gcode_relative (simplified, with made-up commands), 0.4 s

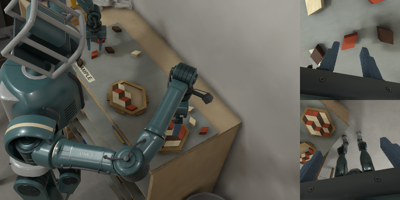R 476 -69 396, 0 0 -100, 0 -100 0, 110. L 138 562 71, 0 1 -100, 100 10 1, 41. Base. Camera 319 -927 1527, 5 63 -77, 100 3 8

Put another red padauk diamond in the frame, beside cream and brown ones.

T2 G91 G1 X-1.8 Y3.2 Z-0.2
